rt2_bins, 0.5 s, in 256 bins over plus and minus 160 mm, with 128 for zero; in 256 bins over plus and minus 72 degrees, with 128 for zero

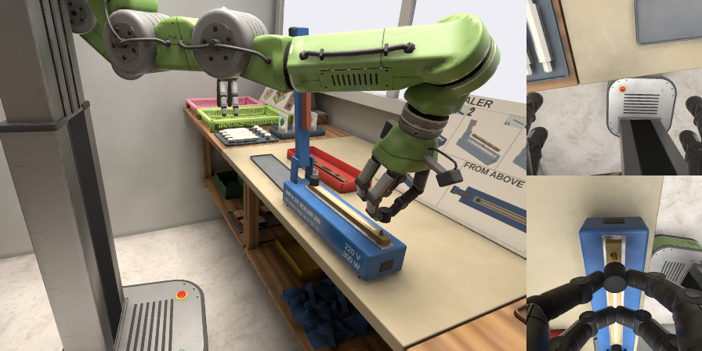R 521 -461 128, -5 29 -96, -98 -18 0, 14, tips 18 -14 145, 18 16 146, -18 5 142, -18 -4 142. L 341 185 169, 0 0 -100, 0 -100 0, 126, tips 18 74 147, 18 -74 147, -18 -74 147, -18 74 147. Base. Camera 212 -887 381, 22 89 -39, 97 -22 3

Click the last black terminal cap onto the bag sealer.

0 128 128 114 128 128 128 255 128 128 128 128 128 128 128 128 128 128 128 128 128 128 128 128 128 128 0 128 128 128 128 128 128 128 128 128 128 128 128 128 128 128
